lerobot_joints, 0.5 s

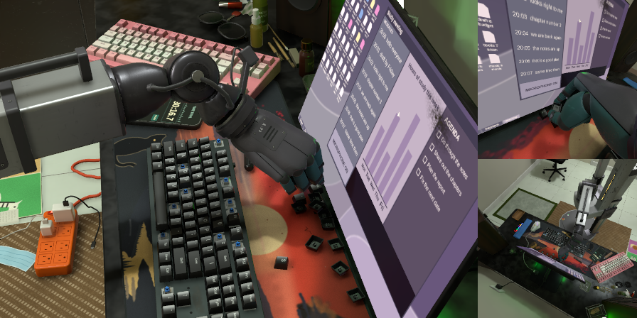R joints -57 90 97 -32 -54 80, 496 570 50, 11 40 -91, 99 -9 8, 0, tips 16 35 122, 15 64 122, 7 34 81, -8 30 73, -17 31 66. Torso joints 441. Camera 901 -121 739, -47 61 -63, 81 58 -4
{"j1.pos": -57.1, "j2.pos": 90.3, "j3.pos": 96.8, "j4.pos": -32.1, "j5.pos": -53.6, "j6.pos": 80.2, "grip.pos": 0, "thumb_x.pos": 15.6, "thumb_y.pos": 34.5, "thumb_z.pos": 122.0, "index_x.pos": 15.5, "index_y.pos": 63.9, "index_z.pos": 122.5, "middle_x.pos": 6.7, "middle_y.pos": 34.3, "middle_z.pos": 81.0, "ring_x.pos": -8.1, "ring_y.pos": 30.0, "ring_z.pos": 73.5, "little_x.pos": -17.5, "little_y.pos": 31.4, "little_z.pos": 65.9, "t1.pos": 441.0}

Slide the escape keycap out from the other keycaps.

{"j1.pos": -61.2, "j2.pos": 92.0, "j3.pos": 134.1, "j4.pos": -38.0, "j5.pos": -66.2, "j6.pos": 65.1, "grip.pos": 0, "thumb_x.pos": 16.1, "thumb_y.pos": 38.3, "thumb_z.pos": 120.9, "index_x.pos": 16.3, "index_y.pos": 62.2, "index_z.pos": 122.6, "middle_x.pos": 6.7, "middle_y.pos": 34.8, "middle_z.pos": 81.1, "ring_x.pos": -8.3, "ring_y.pos": 29.8, "ring_z.pos": 72.4, "little_x.pos": -17.2, "little_y.pos": 31.7, "little_z.pos": 67.1, "t1.pos": 441.0}
